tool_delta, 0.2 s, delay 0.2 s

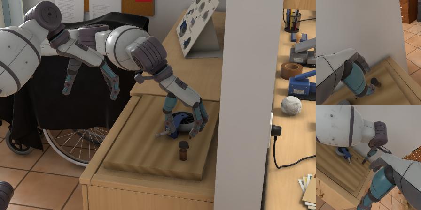R -198 656 1410, 0 100 0, 100 0 -10, 119, tips 21 -14 152, 30 130 154, 6 130 155. L 80 779 1402, 0 100 0, -96 0 27, 46, tips 22 -23 153, 30 -89 154, 6 -90 154. Camera 916, 0 45 90, 100 0 0

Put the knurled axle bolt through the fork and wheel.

R500500500 L499500538500500500498t500497500i500499500m500501500
